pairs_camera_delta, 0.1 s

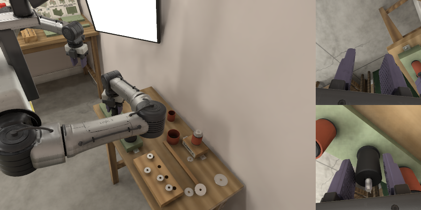R -208 20 1099, -6 74 68, 98 16 -10, 43. L -403 -216 1168, -6 73 68, 97 20 -14, 39. Base. Camera 842, 6 -74 -67

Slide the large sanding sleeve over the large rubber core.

R: position x=+3 y=-20 z=-20 rotation rx=-0.1 ry=+2.1 rz=+1.9 | L: position x=+0 y=+0 z=+0 | base forward=+0 left=+0 turn_left=+0.0
